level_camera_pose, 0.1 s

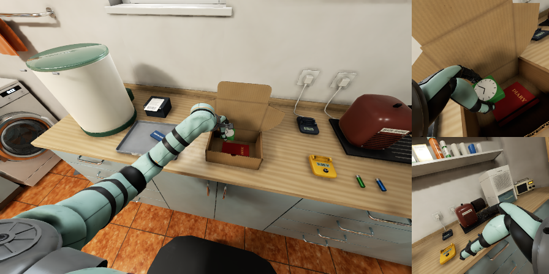R 564 362 15, -32 30 90, 91 -18 38, 81, tips 13 -10 103, 18 89 104, 3 90 105. L 80 453 440, 37 93 -4, -20 4 -98, 53, tips 13 -8 104, 18 -73 105, 4 -74 105. Base. Head 13 43. Camera 569, -1 74 68, 100 2 0
R641591254468530590591482538081t500500500i500500500m500500500 L520613360537593496480504402053t500500500i500500500m500500500 B500500500 E500500

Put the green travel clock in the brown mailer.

L520623360537593497481504402038t502480497i500513499m500508499
